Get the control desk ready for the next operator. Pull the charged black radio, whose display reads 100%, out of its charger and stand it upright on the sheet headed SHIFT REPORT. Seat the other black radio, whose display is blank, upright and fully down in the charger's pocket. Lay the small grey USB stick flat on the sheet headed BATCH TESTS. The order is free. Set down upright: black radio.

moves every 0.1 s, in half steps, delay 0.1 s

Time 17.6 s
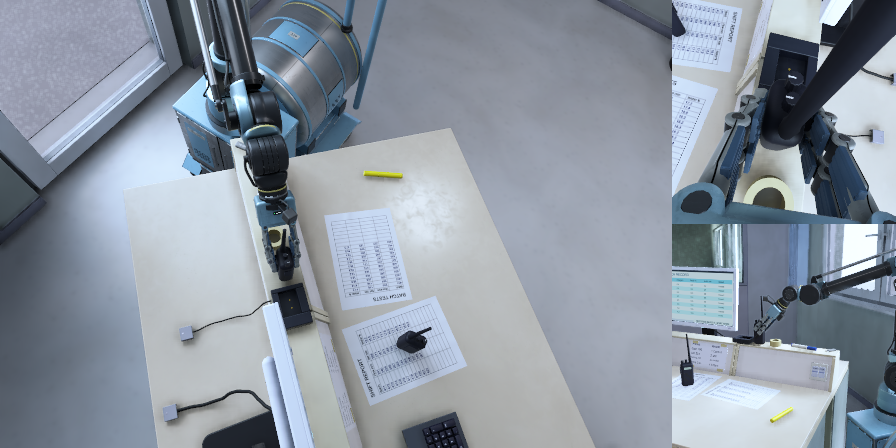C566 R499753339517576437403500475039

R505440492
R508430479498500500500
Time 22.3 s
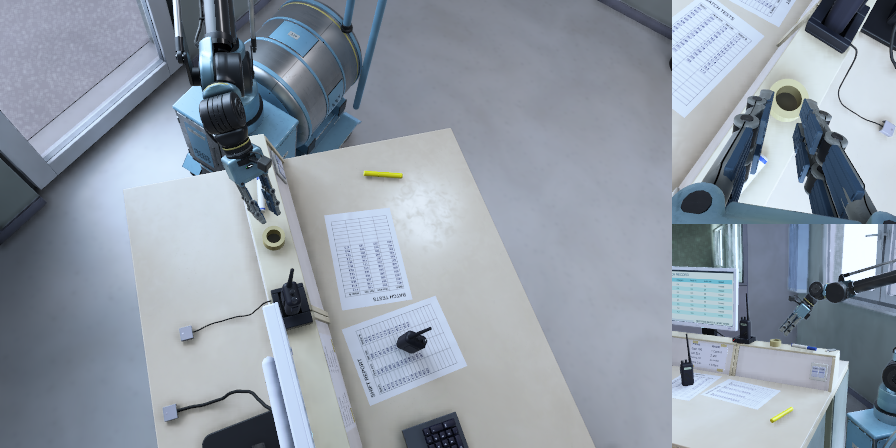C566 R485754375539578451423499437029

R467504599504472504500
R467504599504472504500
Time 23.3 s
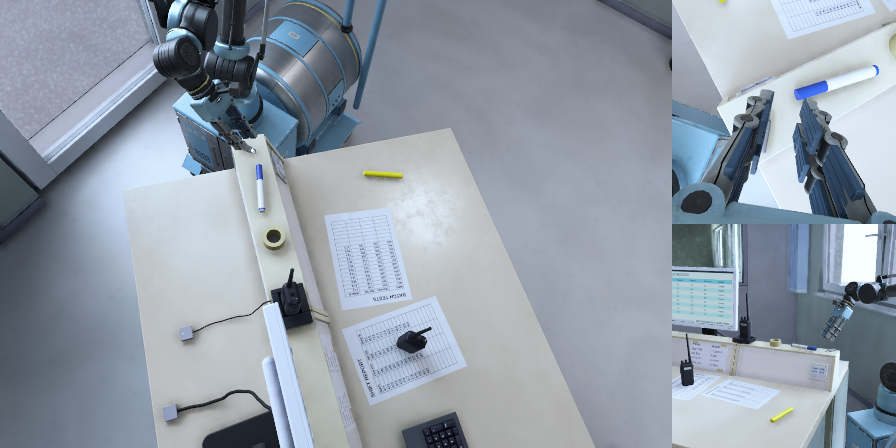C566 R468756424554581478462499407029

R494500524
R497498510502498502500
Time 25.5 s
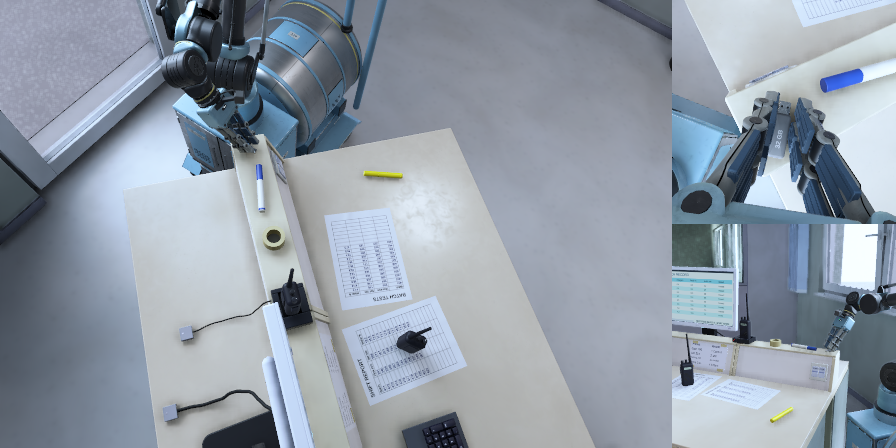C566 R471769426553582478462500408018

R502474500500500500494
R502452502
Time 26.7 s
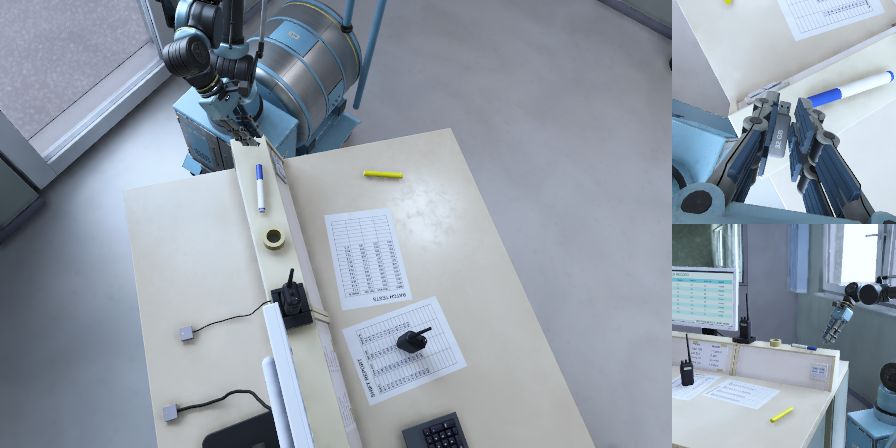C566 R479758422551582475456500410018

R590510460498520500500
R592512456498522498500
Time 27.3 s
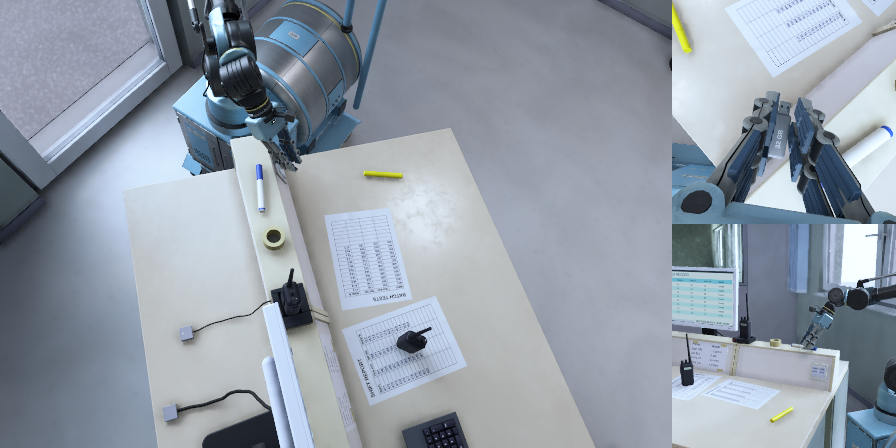C566 R505763407545582465438500422018

R589530448500520500500
R585534445500518498500
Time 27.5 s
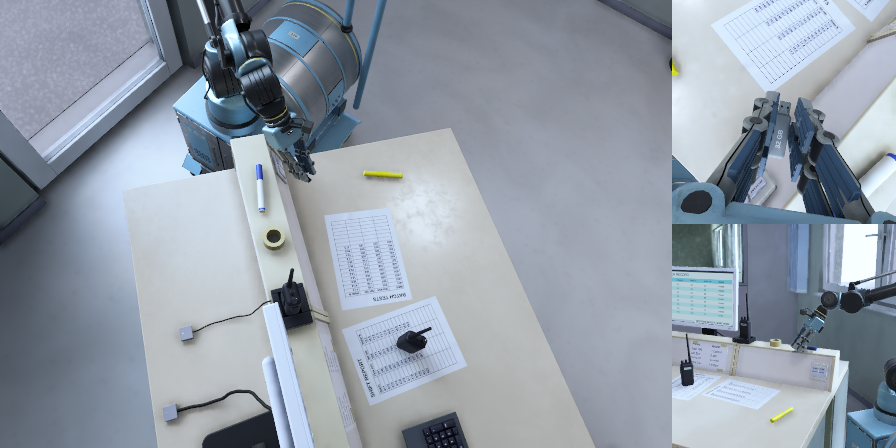C566 R517767400541582460431500428018

R583538445500518498500
R581540443500518500500
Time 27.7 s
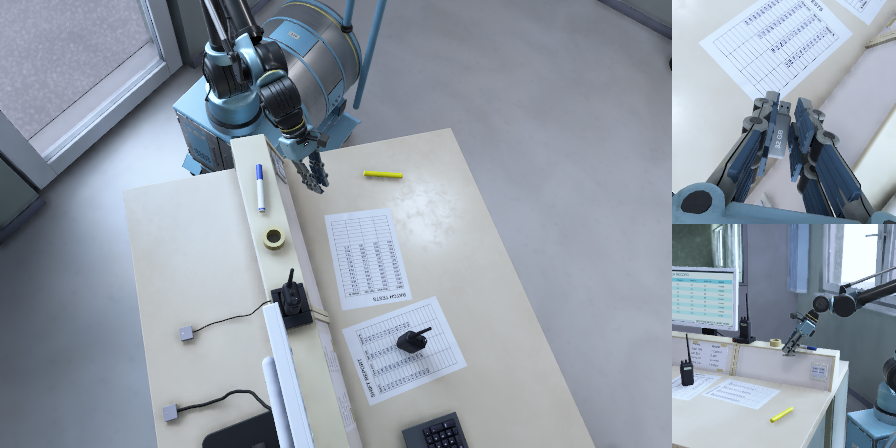C566 R526772394539582458426500433018

R579544443500516500500
R577546443500514500500
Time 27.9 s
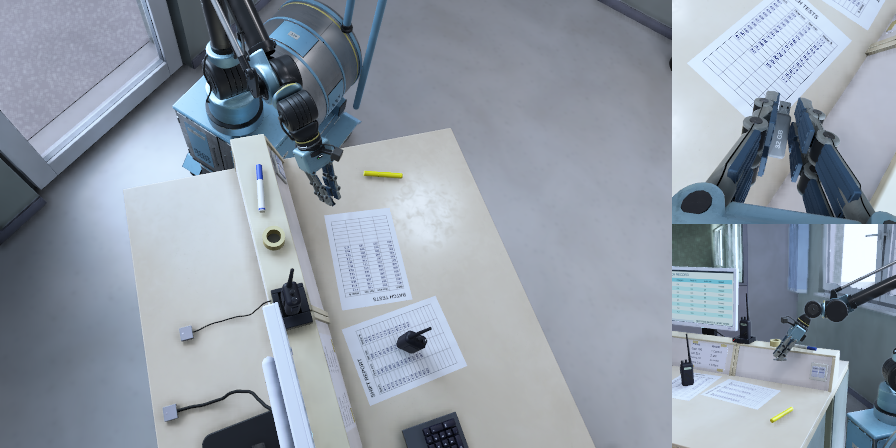C566 R532775389536582456423500436018

R575548444500514500500
R575548442500516500500
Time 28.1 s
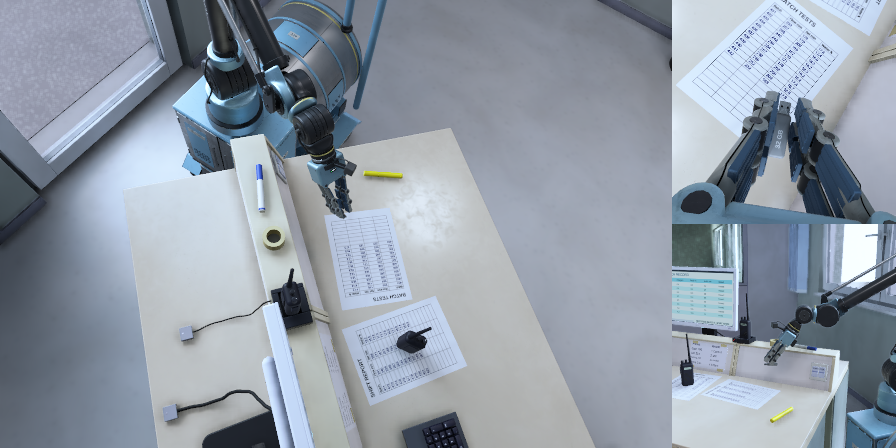C566 R542782381533582453419500442018

R573548442500516500500
R573550444500514500500
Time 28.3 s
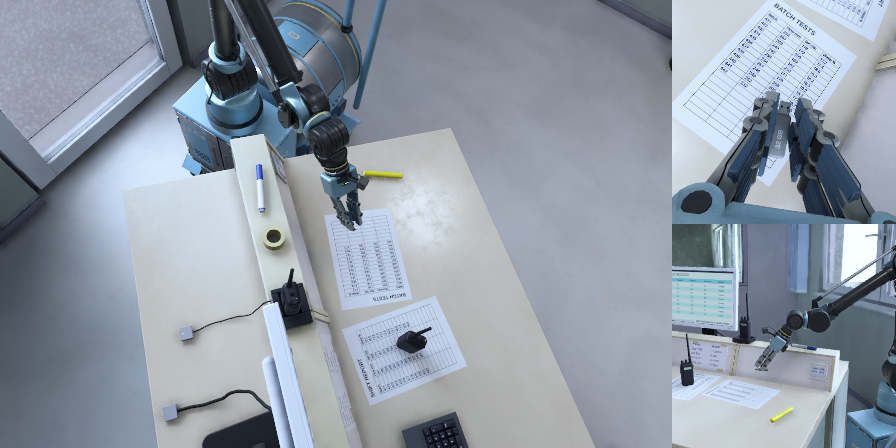C566 R550788374530582451415500447018

R567556450500512500500
R556564457500512500500
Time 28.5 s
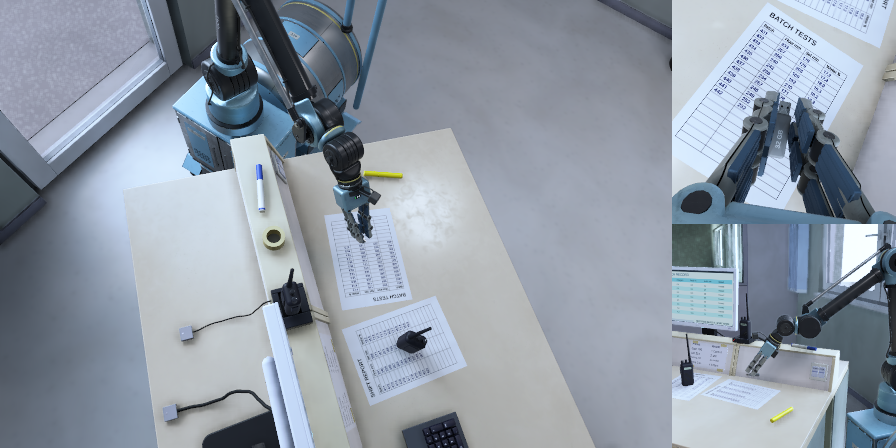C566 R556792369529582450413500450018

R535562473500508500500
R515556491
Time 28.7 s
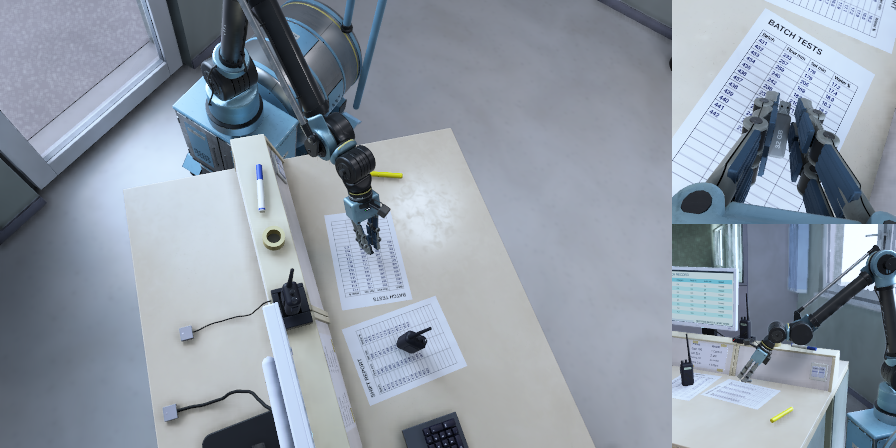C566 R562801364526582449411500454018

R502542502
R500528504
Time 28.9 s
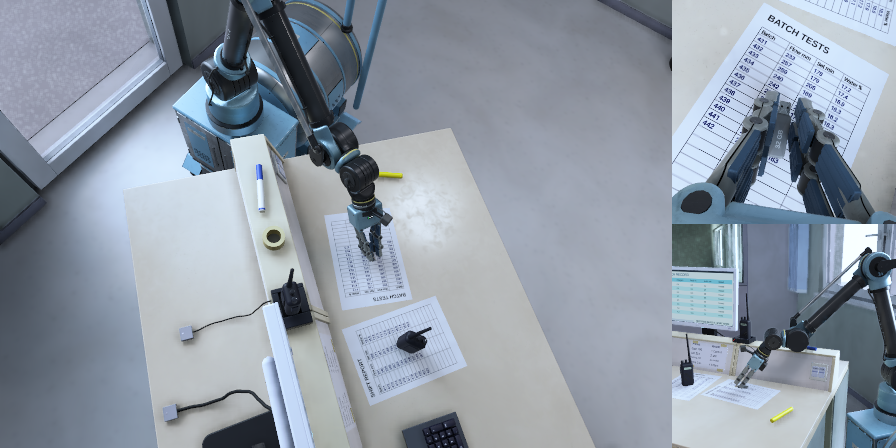C566 R562806364526582449411500454018

R502514502
hold
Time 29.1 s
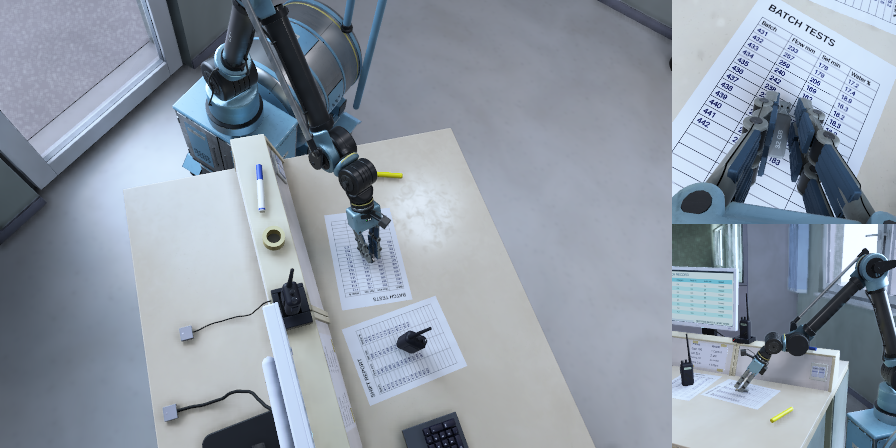C566 R562808364526582449411500454018

hold
R500498502500500500512
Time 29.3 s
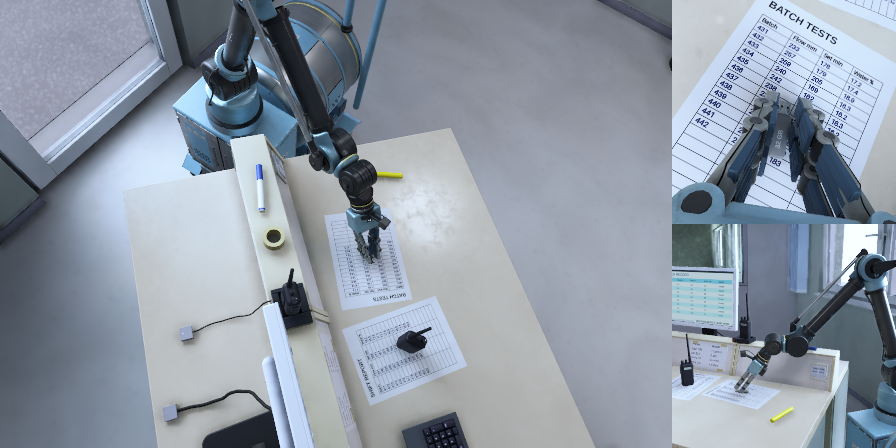C566 R562808364526582449411500454018

hold
hold
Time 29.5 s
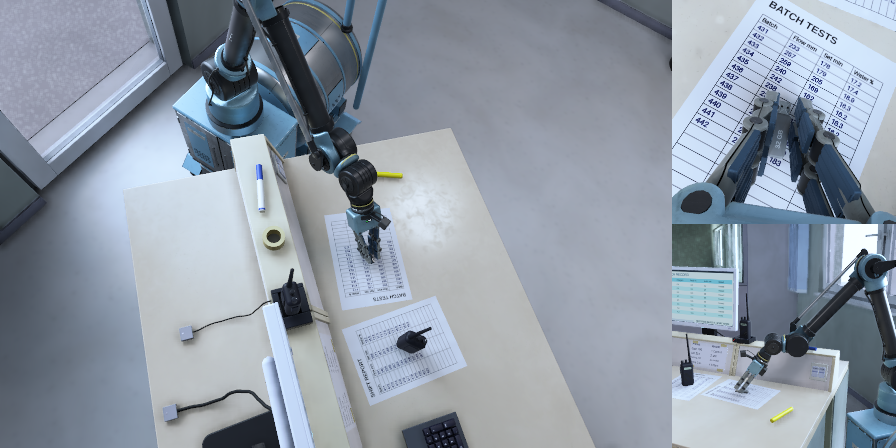C566 R562809364526582449411500454028

hold
R502496502
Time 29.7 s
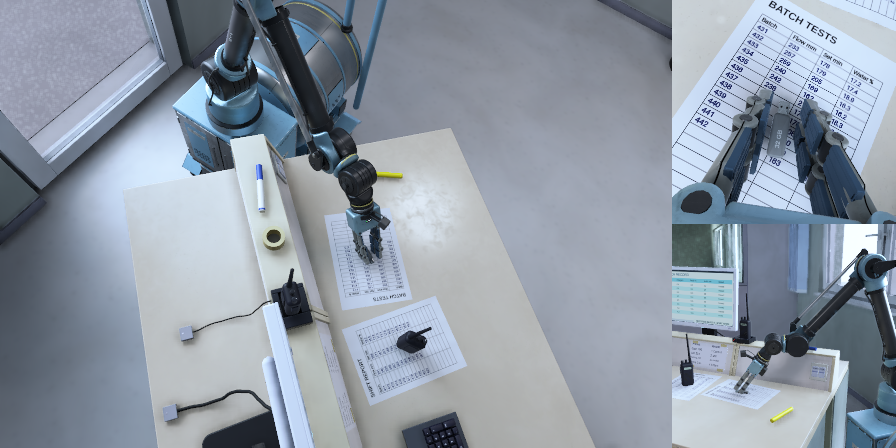C566 R562808364526582449411500454030

R497486510
R492472519
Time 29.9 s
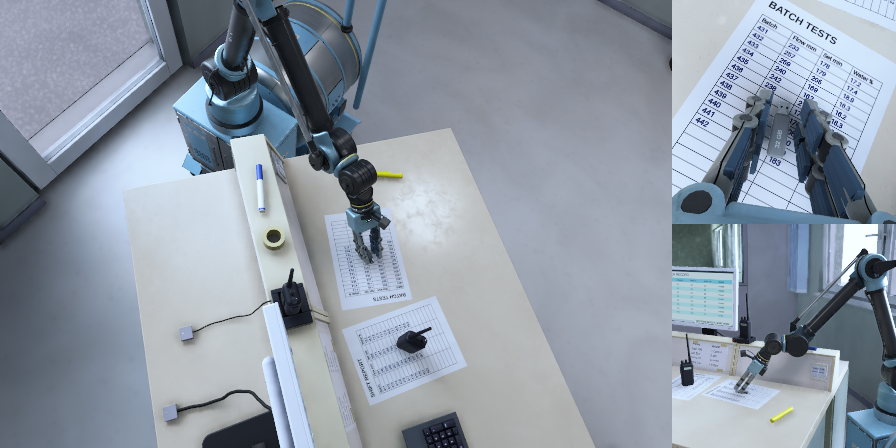C566 R562807365526582449411500454030

R487454531
R483440537
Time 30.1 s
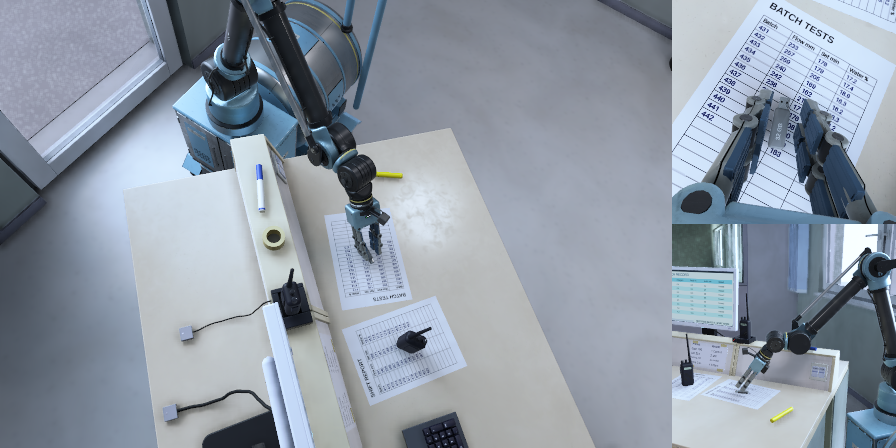C566 R560801369526582449411500454030

R480436540
R481438538
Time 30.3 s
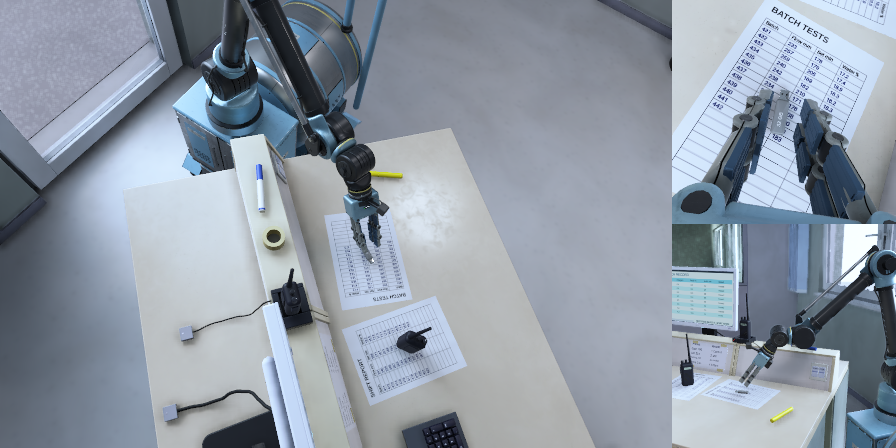C566 R558796372526582449411500454030

R485450533
R490466523
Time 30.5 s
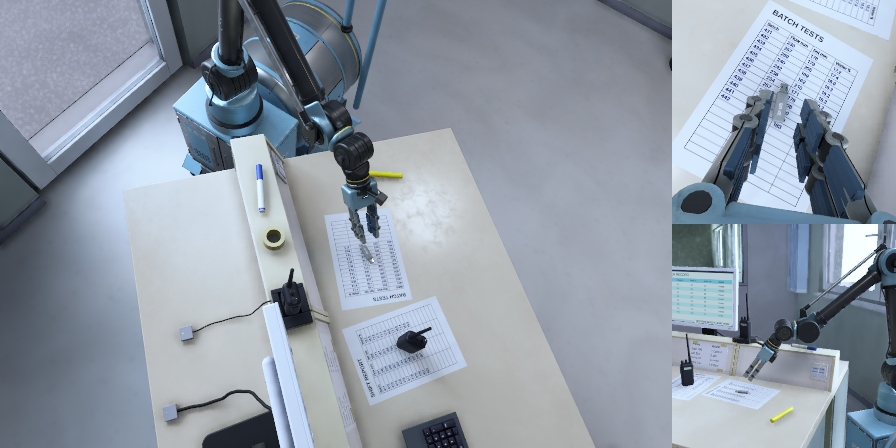C566 R556790376526582449411500454030

R497482512
hold
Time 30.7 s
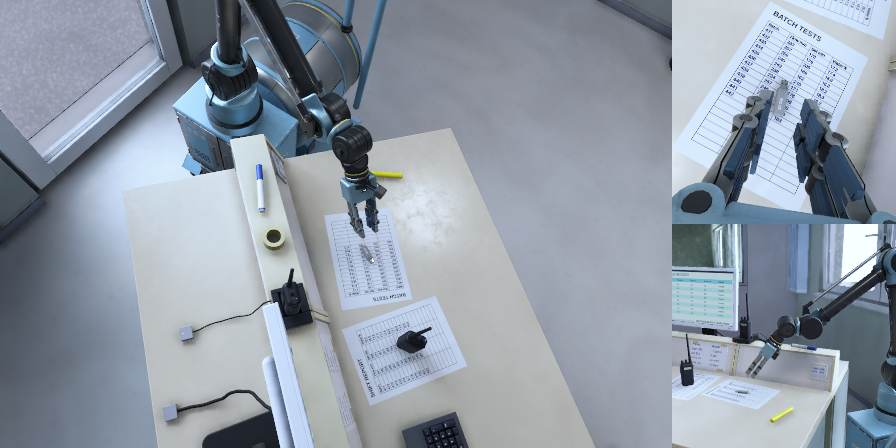C566 R555788377526582449411500454030

hold
R502498502
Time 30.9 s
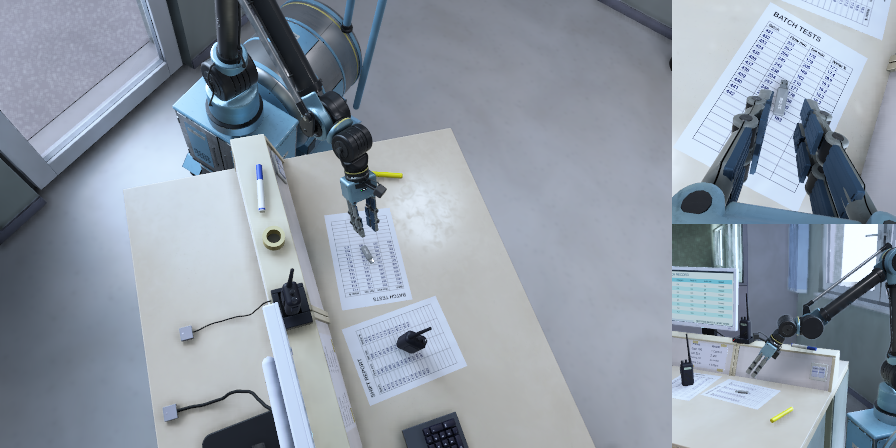C566 R555788377526582449411500454030

hold
hold
hold
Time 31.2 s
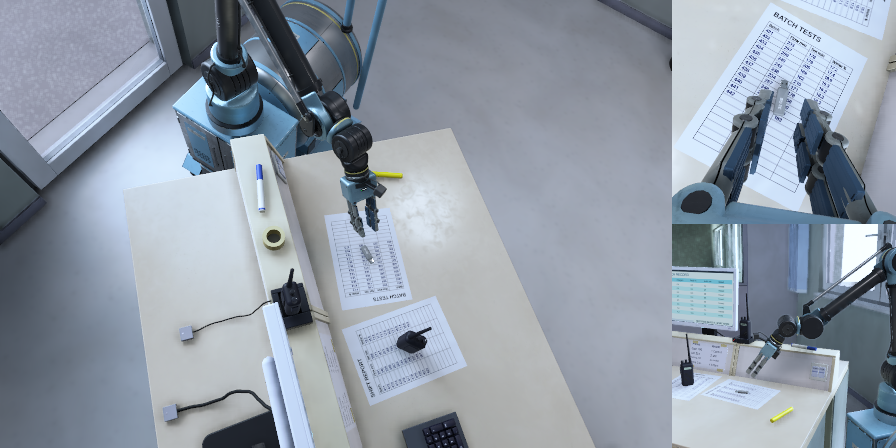C566 R555788377526582449411500454030

hold
hold
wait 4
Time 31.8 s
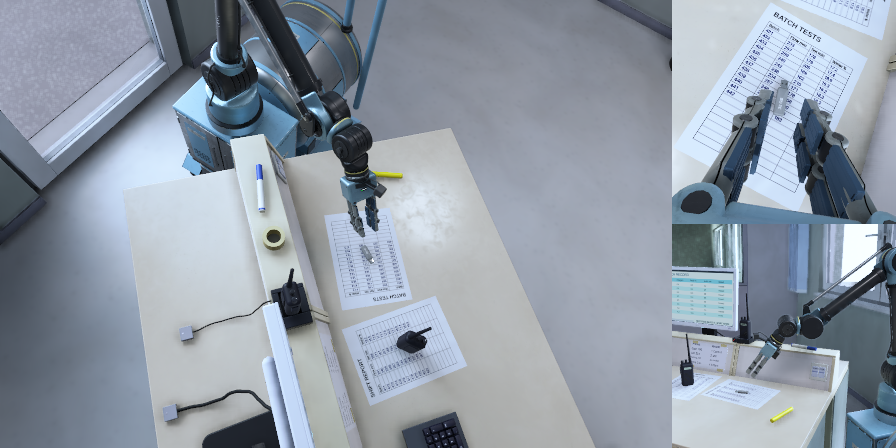C566 R555788377526582449411500454030

hold
hold
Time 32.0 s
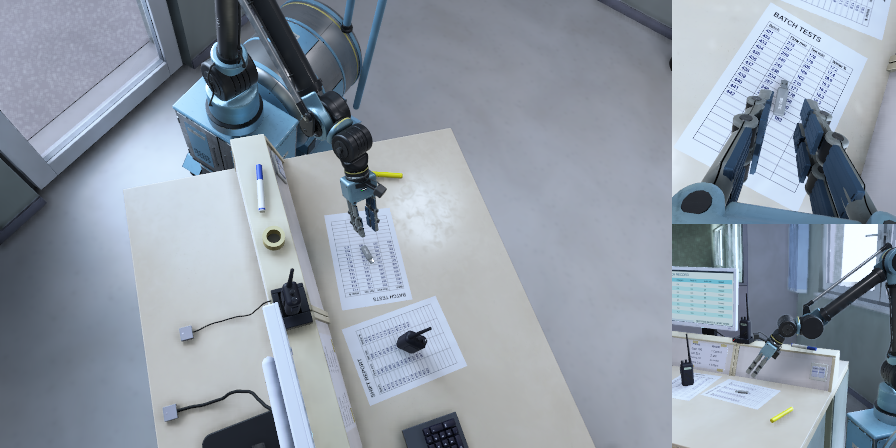C566 R555788377526582449411500454030

hold
hold
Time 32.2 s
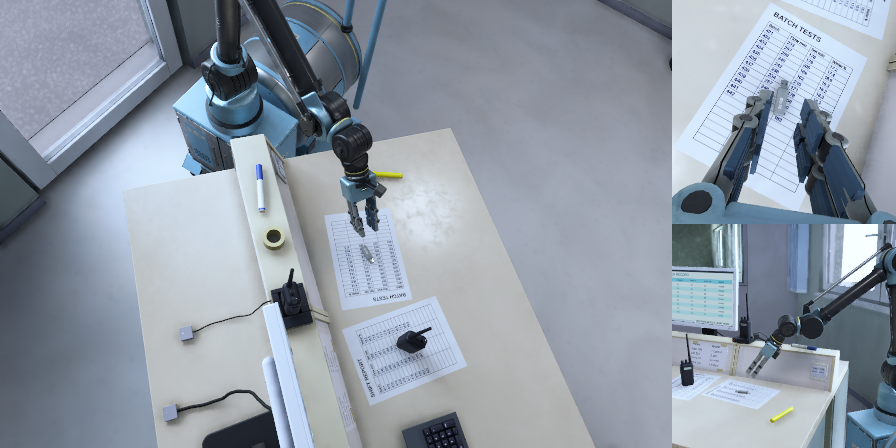C566 R555788377526582449411500454030

hold
hold
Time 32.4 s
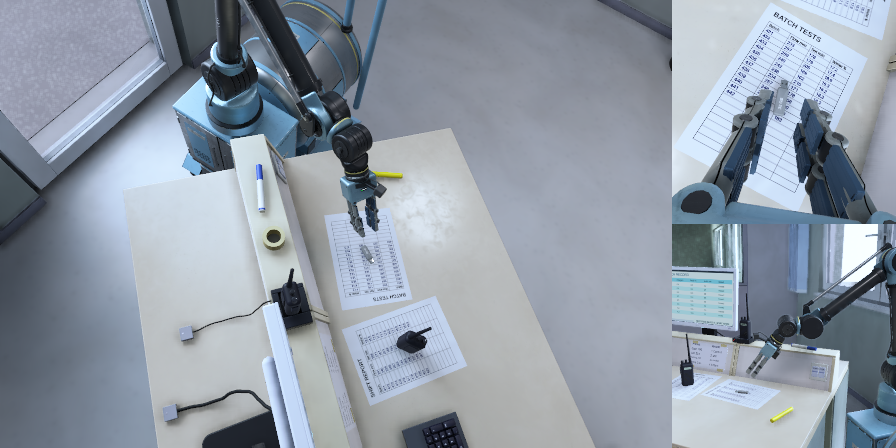C566 R555788377526582449411500454030

done
